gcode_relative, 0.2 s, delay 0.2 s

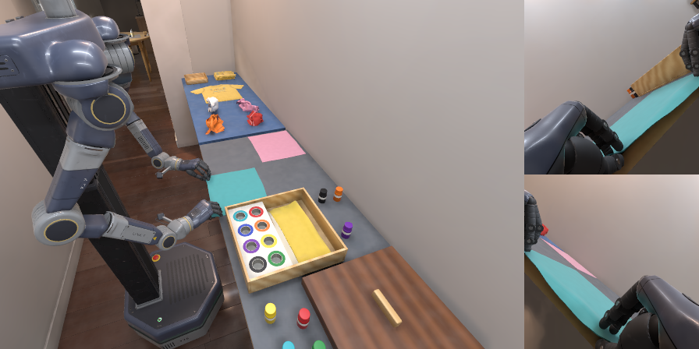R 290 -110 10, 63 32 -71, 63 33 71, 12, tips 15 24 124, 22 50 126, 4 52 126, -13 48 122, -28 51 109. L 298 115 8, 60 -38 -70, -59 38 -71, 1, tips 15 -38 125, 22 -55 126, 4 -54 125, -13 -49 123, -28 -51 109. Base. Camera 224 -819 750, 28 73 -63, 93 -37 -1

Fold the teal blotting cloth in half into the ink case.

T1 G91 G1 X-0.3 Y0.1 Z-0.2 A0.0 B0.0 C0.0 S0.0
T1 M100 (thumb) 2.9 21.6 -11.8
T1 M100 (index) -1.7 -12.6 -7.5
T1 M100 (middle) 0.3 -7.2 -4.2
T2 G91 G1 X0.0 Y0.0 Z0.0 A0.0 B0.0 C0.0 S0.6
T2 M100 (thumb) 0.2 -4.6 -1.7
T2 M100 (index) -0.9 0.4 -0.5
T2 M100 (middle) 0.0 1.4 0.3
